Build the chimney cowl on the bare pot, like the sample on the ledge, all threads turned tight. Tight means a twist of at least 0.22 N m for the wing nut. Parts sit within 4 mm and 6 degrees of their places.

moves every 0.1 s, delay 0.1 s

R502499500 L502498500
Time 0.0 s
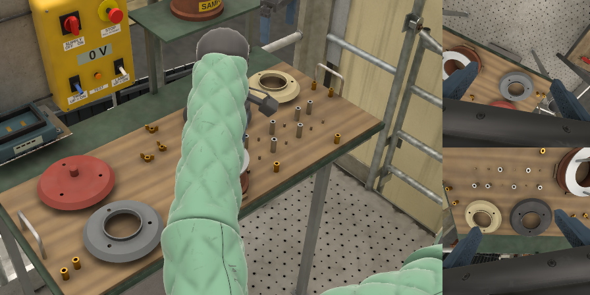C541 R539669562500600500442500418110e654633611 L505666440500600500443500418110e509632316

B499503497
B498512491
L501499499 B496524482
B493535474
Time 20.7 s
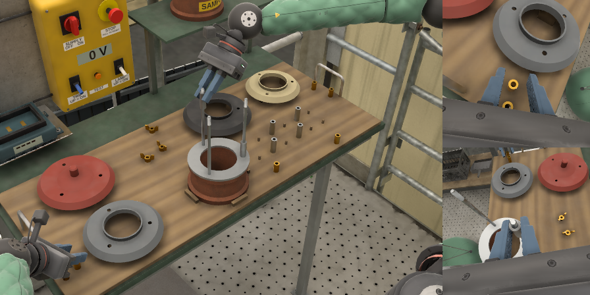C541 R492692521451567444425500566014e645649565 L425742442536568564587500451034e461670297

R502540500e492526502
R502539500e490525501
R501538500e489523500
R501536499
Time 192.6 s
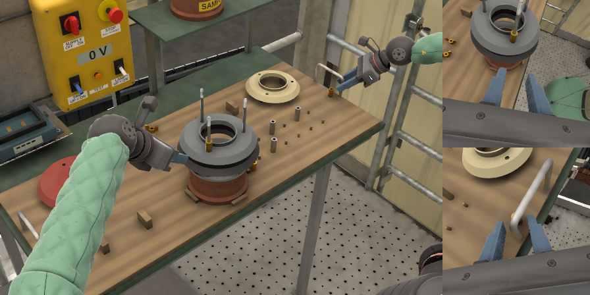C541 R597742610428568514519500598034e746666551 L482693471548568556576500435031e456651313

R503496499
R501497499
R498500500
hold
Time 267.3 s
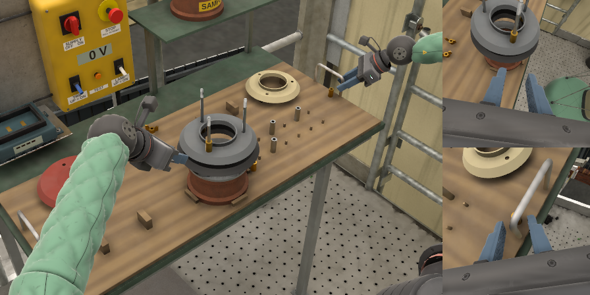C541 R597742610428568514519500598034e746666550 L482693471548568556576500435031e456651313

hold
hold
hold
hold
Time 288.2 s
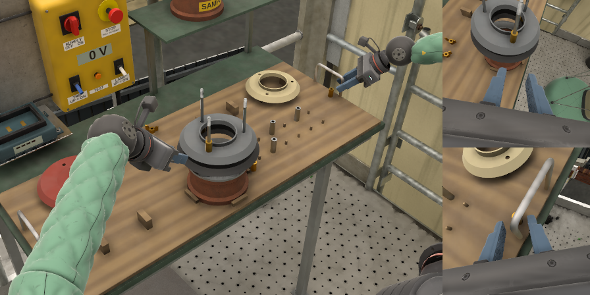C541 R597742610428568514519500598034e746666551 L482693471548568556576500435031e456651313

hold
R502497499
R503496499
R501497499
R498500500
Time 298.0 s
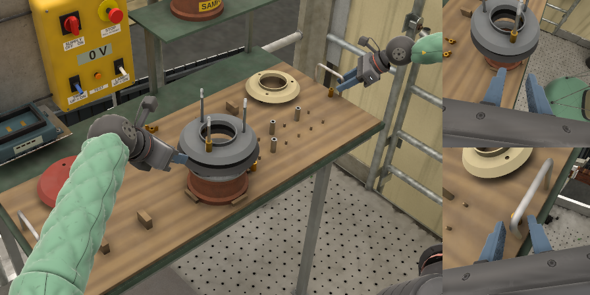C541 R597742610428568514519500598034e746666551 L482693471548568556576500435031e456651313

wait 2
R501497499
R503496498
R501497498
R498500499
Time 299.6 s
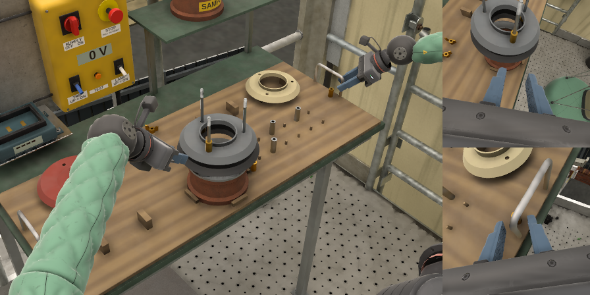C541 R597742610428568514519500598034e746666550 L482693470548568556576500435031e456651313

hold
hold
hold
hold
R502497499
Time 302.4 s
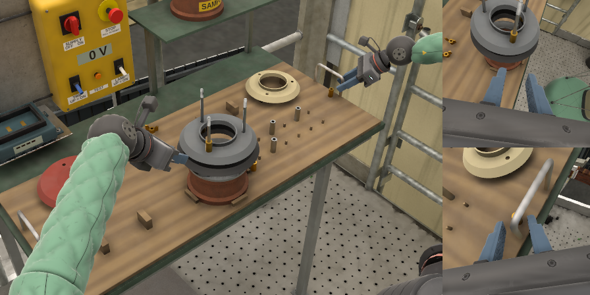C541 R597742610428568514519500598034e746666551 L482693470548568556576500435031e456651313

hold
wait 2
R502496499
R503495499
R501497499
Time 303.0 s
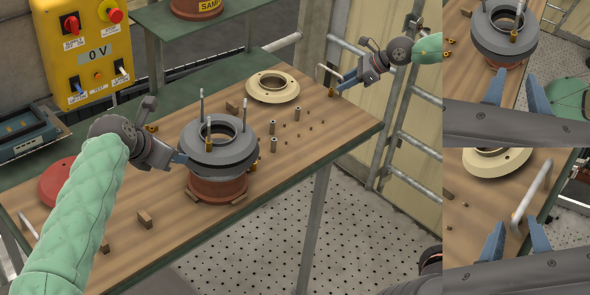C541 R597742610428568514519500598034e746666551 L482693471548568556576500435031e456651313

R498500499
R498501499
hold
hold
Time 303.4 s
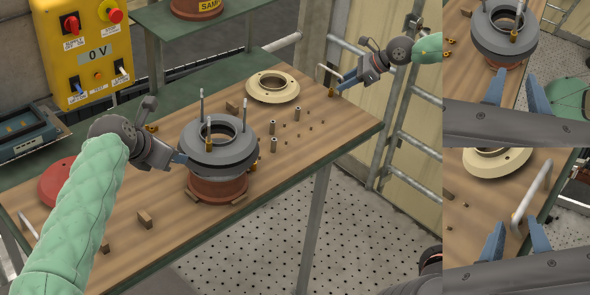C541 R597742610428568514519500598034e746666551 L482693470548568556576500435031e456651313

hold
hold
R502496498
R503495498
R501497499e495497503
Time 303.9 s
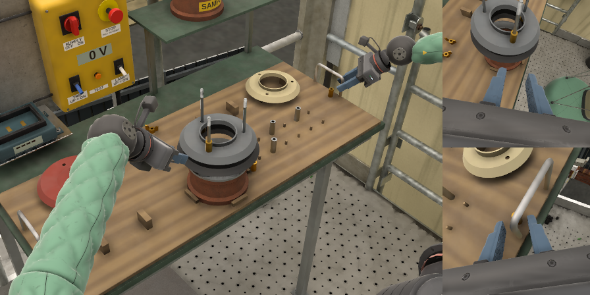C541 R597742610428568514519500598034e746666550 L482693471548568556576500435031e456651313

R498501500e490497506
R497501499e490498506
R499500499
hold
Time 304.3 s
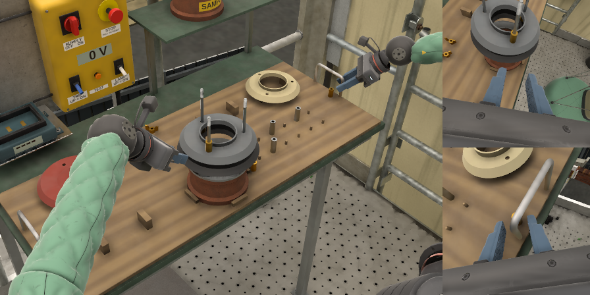C541 R597742610428568514519500598034e746665551 L482693471548568556576500435031e456651313

hold
R502496498
R504496498
R502498499
R498500499
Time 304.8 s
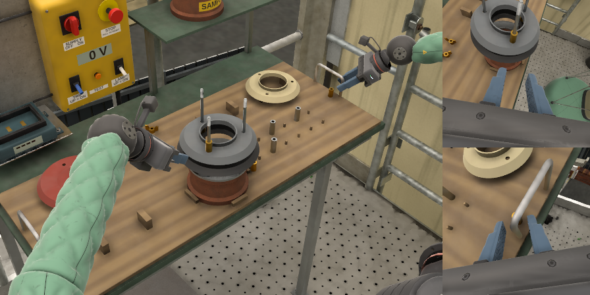C541 R598742610428568514519500598034e746665550 L482693471548568556576500435031e456651313

R497500499
hold
hold
hold
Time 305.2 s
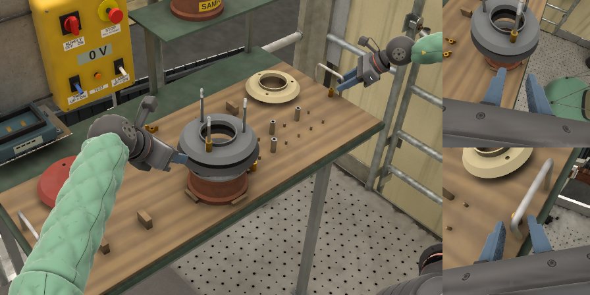C541 R597742610428568514519500598034e746665551 L482693471548568556576500435031e456651313

hold
R502497499
R503496499
R501498499
R498500499
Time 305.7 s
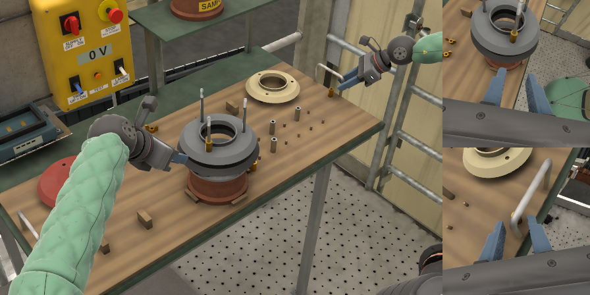C541 R598741610428568514519500598034e746666550 L482693471548568556576500435031e456651313

R498501499
hold
hold
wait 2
R502496499
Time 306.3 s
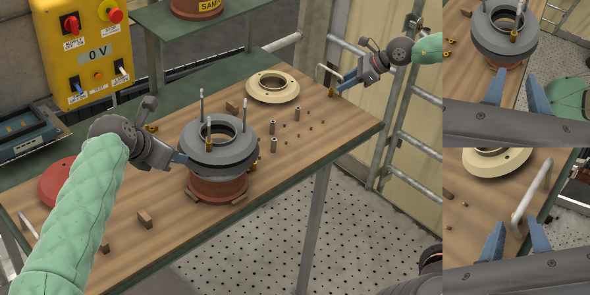C541 R597742610428568514519500598034e746666551 L482693471548568556576500435031e456651313

R503495499
R501497499
R498500499
R497501499
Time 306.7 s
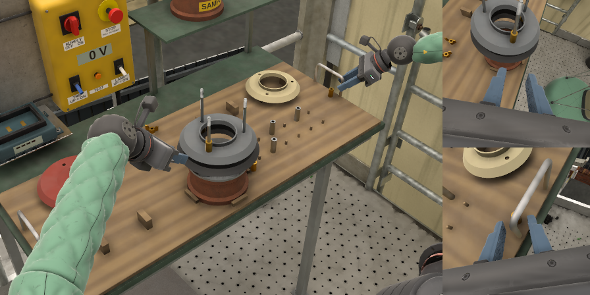C541 R598741610428568514519500598034e746666550 L482693470548568556576500435031e456651313

hold
hold
hold
hold
R502496498
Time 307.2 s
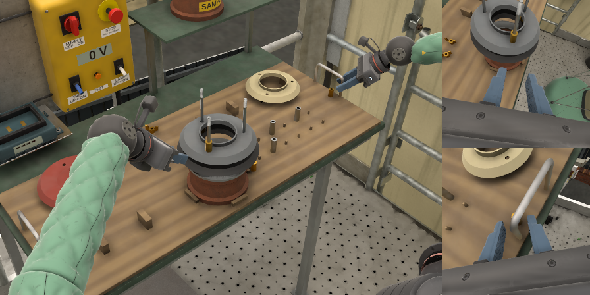C541 R597742610428568514519500598034e746666551 L482693470548568556576500435031e456651313

R503495498
R502497499
R499501500
R498501499
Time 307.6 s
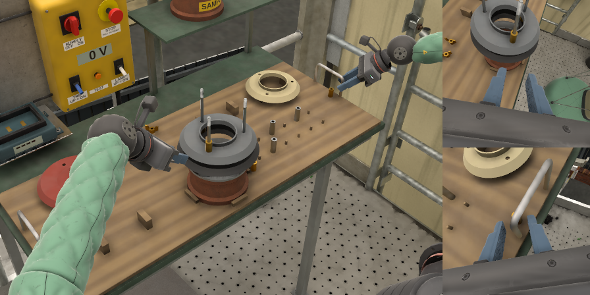C541 R597742610428568514519500598034e746666550 L482693470548568556576500435031e456651313

R499499499
hold
hold
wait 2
R502497499
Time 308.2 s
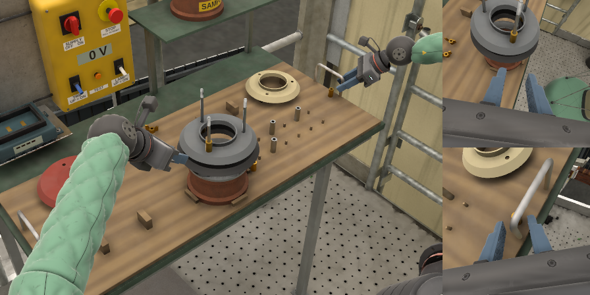C541 R597742610428568514519500598034e746666551 L482693470548568556576500435031e456651313

R503496498
R501497499
R498500499
R497501499
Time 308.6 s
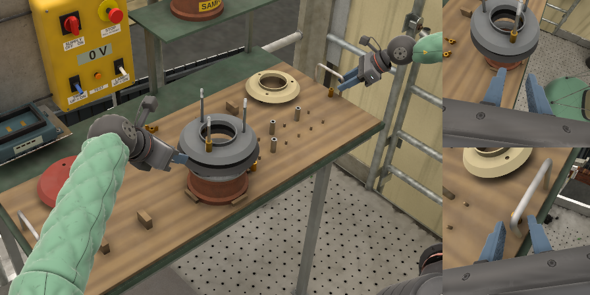C541 R598742610428568514519500598034e746666550 L482693470548568556576500435031e456651313

hold
hold
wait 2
R502496499
R503495499
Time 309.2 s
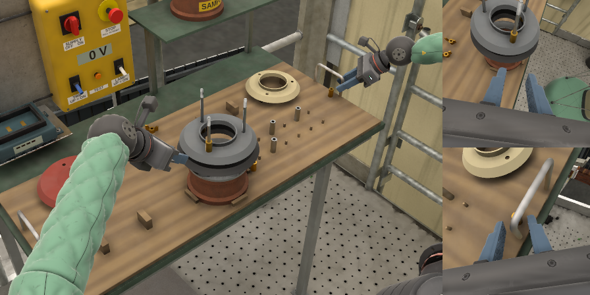C541 R597742610428568514519500598034e746666551 L482693470548568556576500435031e456651313

R502497499
R499500499
R498501500
hold
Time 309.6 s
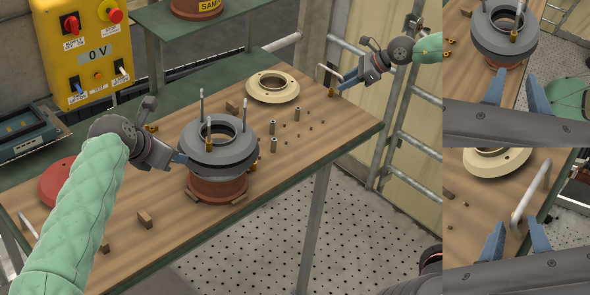C541 R597742610428568514519500598034e746666551 L482693470548568556576500435031e456651313

R500498499
hold
hold
hold
R502497499
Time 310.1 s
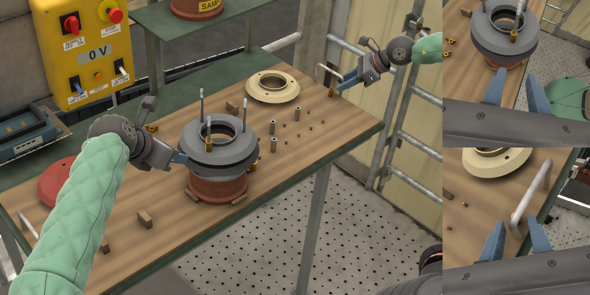C541 R597742610428568514519500598034e746666551 L482693470548568556576500435031e456651313

R503496499
R501497499
R498500499
hold
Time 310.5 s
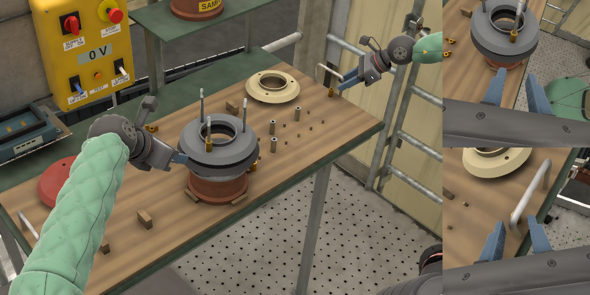C541 R597742610428568514519500598034e746666550 L482693470548568556576500435031e456651313

R499499500
hold
R500498499
hold
R502497498
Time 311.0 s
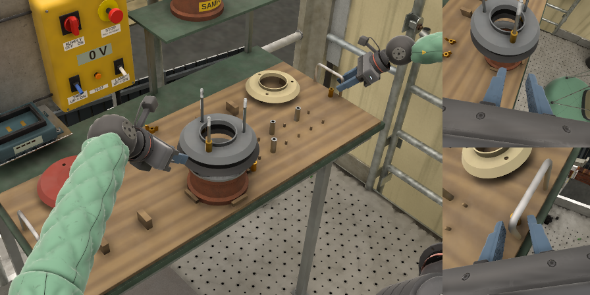C541 R597742611428568514519500598034e746666551 L482693471548568556576500435031e456651313

R503496497
R501497498
R498500499
hold
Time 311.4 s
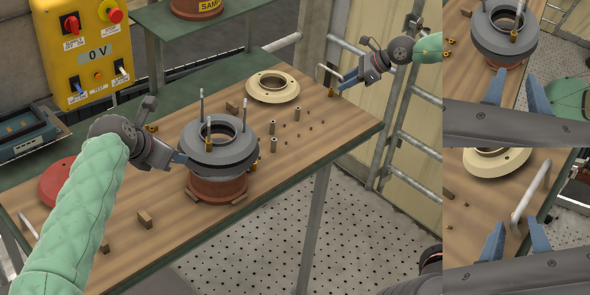C541 R597742610428568514519500598034e746666550 L482693470548568556576500435031e456651313

hold
hold
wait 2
R502497498
R503496498
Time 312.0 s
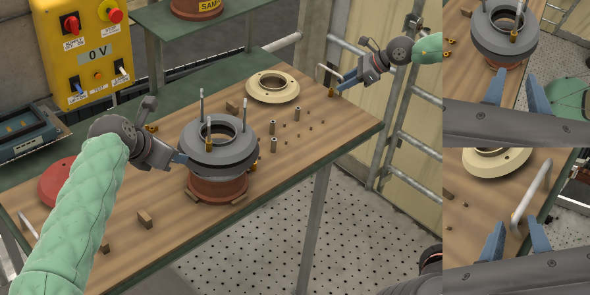C541 R597742610428568514519500598034e746666551 L482693470548568556576500435031e456651313

R501497499
R498500499
R497501499
hold
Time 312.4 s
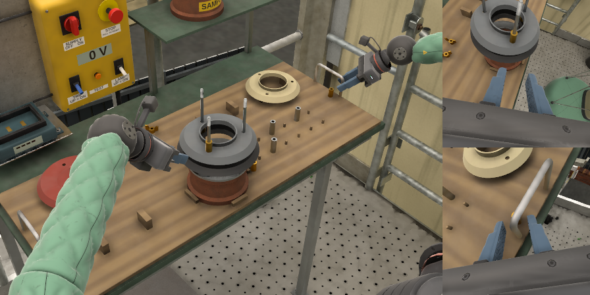C541 R597742610428568514519500598034e746666551 L482693470548568556576500435031e456651313

R500498499
hold
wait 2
R502497499
R503495499
